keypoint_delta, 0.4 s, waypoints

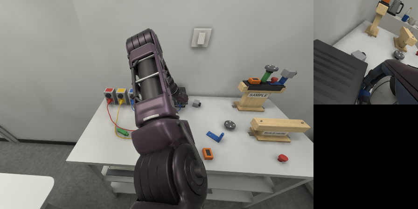R 143 480 562, 1 96 28, 98 5 -17, 9, tips 9 26 104, 19 48 105, 5 49 106, -8 36 47, -19 35 42. Base. Head -75 41. Camera 528, 0 66 75, 100 0 0

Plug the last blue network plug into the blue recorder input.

R497502508512498506494498508t509537480i497480490m499481490r500500500l500500500 B501500500 E502500
